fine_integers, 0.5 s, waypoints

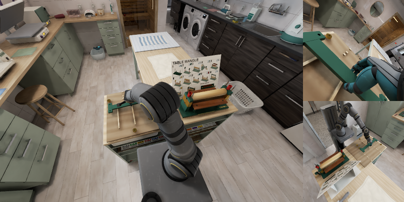R 501 186 72, 0 0 -100, 100 3 0, 30, tips 13 17 104, 18 60 105, 4 61 105. Base. Head -13 52. Camera 13 143 684, 60 -14 -79, -23 -97 0
50085,18572,7189,21863,22526,38,3025,1267,1735,10444,1826,5981,10545,381,6057,10479,0,0,0,-2286,9060

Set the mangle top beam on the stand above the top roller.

48108,7721,15715,21906,22486,45,1528,1492,4430,9566,1731,4115,9947,407,5077,10184,1,2,0,-2297,9057
